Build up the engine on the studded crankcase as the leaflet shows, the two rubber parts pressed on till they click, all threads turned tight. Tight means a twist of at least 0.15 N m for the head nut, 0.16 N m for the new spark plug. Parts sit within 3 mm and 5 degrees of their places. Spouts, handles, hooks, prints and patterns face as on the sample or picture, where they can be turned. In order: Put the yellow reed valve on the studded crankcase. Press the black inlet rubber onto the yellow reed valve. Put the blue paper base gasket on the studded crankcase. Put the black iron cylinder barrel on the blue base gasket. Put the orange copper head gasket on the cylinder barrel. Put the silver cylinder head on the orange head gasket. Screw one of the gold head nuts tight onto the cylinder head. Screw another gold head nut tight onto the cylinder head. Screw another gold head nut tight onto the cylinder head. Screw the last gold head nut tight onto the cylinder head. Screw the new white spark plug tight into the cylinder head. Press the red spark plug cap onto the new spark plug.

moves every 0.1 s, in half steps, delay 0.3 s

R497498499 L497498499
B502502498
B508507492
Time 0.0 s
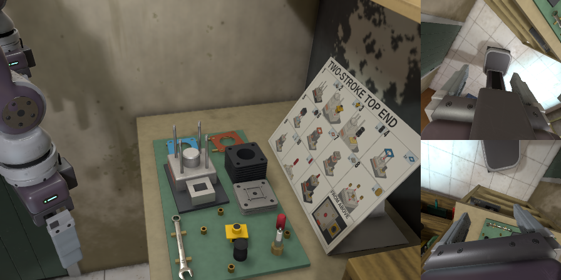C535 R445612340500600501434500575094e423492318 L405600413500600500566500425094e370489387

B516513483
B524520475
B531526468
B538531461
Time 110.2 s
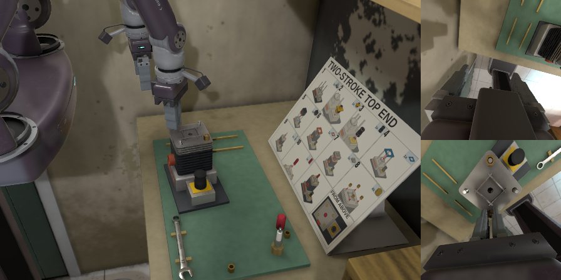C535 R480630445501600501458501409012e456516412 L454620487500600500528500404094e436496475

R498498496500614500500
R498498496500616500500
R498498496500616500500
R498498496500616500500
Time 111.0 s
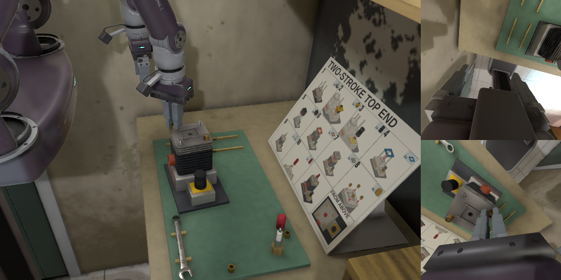C535 R480630446501600501416500554012e456516413 L454620487500600500528500404094e436496475

R497498497500616500500
R497498497500616500500
R497498497500614500500
R497498497500616500500
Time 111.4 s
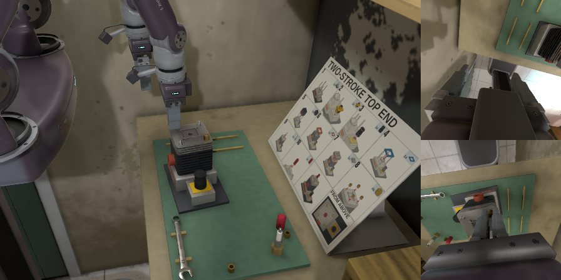C535 R480630445501600501486500599012e456516412 L454620487500600500528500404094e436496475

R497498497500616500500
R497498497500616500500
R497498497500616500500
R497498497500616500500
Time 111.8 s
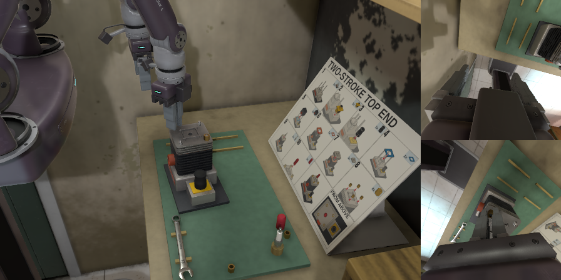C535 R480630445500600501565499576012e456516413 L454620487500600500528500404094e436496475

R497498497500602500500
R497498497500580500500
R497498497500552500500
R498498496500524500500
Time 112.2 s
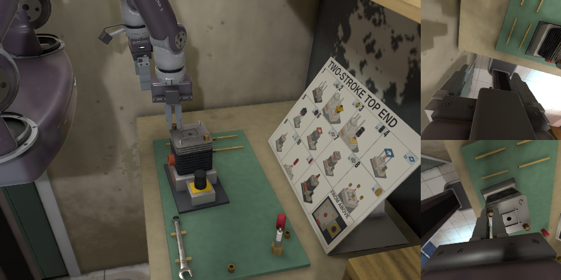C535 R480630445500600501600500502012e456516412 L454620487500600500528500404094e436496475

hold
hold
R498498496500498500510
R498498496500498500509
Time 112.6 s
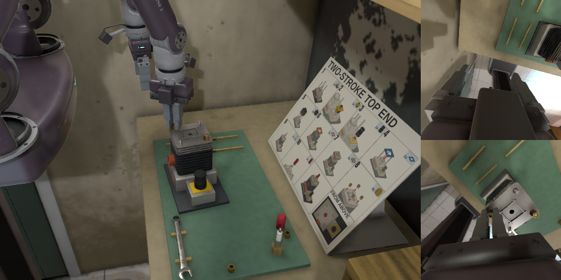C535 R480630445500600501595500470012e456516412 L454620487500600500528500404094e436496475

R499498498500494500500
R497498499500464500500
R497498499500430500500
R499498498500406500500
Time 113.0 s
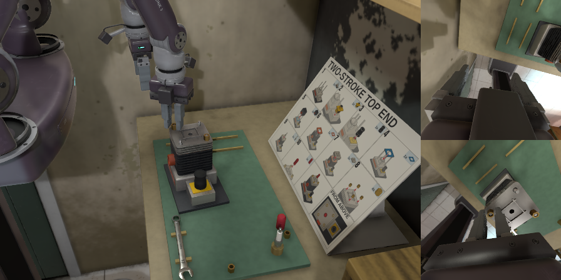C535 R480630445500600501596500471021e456516412 L454620486500600500528500404094e436496475

R499498498500392500500
R499498498500386500500
R499498498500384500500
R499498498500384500500
